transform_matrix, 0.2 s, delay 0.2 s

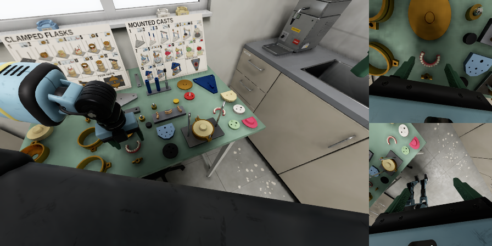R 395 -308 1233, 0 0 -100, 0 -100 0, 110. L 353 242 927, 0 0 -100, 54 -84 1, 76. Base. Head 8 54. Camera 169 10 1340, 58 8 -81, 14 -99 0
right matrix: 1.000 0.000 0.001 0.395 0.000 -1.000 0.002 -0.308 0.001 -0.002 -1.000 1.233; gripper: 0.110
left matrix: 0.843 0.538 0.004 0.353 0.538 -0.843 -0.004 0.242 0.001 0.006 -1.000 0.927; gripper: 0.076
base: 0.000 0.000 0.000
head: 0.141 0.941

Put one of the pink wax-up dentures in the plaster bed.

left matrix: 0.843 0.539 0.006 0.353 0.539 -0.843 -0.003 0.242 0.004 0.005 -1.000 0.925
head: 0.138 0.940
